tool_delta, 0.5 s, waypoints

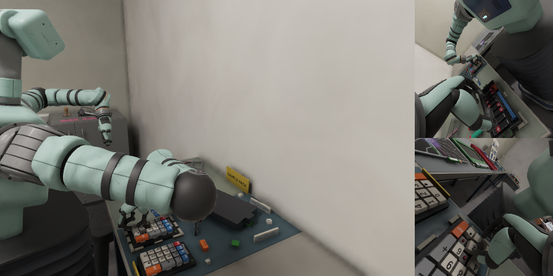R -202 472 610, 1 100 0, -87 1 -49, 5, tips 15 26 91, 15 50 92, 5 37 55. L -402 342 958, 0 100 0, -55 0 83, 17, tips 14 -19 91, 14 -60 92, 5 -37 62. Base. Camera 1297, 1 30 95, 100 -2 0

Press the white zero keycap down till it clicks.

R500498492501502500511t499492500i499510500m500500504 L500500500500500500501t500501500i499500501m500500500 B500500500
